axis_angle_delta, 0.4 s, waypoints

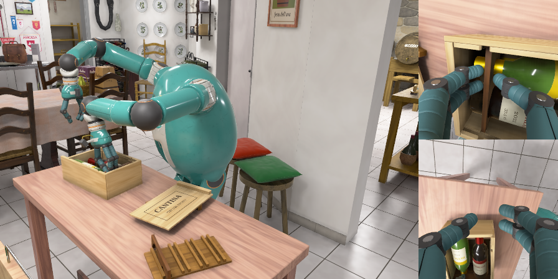R 459 -123 1038, -1 -1 -100, -86 -51 1, 28, tips 0 -23 146, 12 22 146, -12 22 147. L 392 213 927, -13 25 -96, 46 -84 -28, 13, tips 0 15 146, 12 -14 147, -12 -14 146. Base. Camera 576 1388 1441, -43 -84 -33, -90 44 3

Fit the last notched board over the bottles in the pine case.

right position: 0.0 0.0 0.0; gripper: 2.9; thumb: 0.0 0.0 0.0; index: 0.0 0.0 0.0; middle: 0.0 0.0 0.0
left position: 0.0 2.7 4.8; rotation: -0.12 -0.28 0.95 4.2; gripper: 1.5; thumb: 0.0 0.2 0.0; index: 0.0 0.0 0.0; middle: 0.0 0.0 0.0
base: 0.0 0.0 0.0
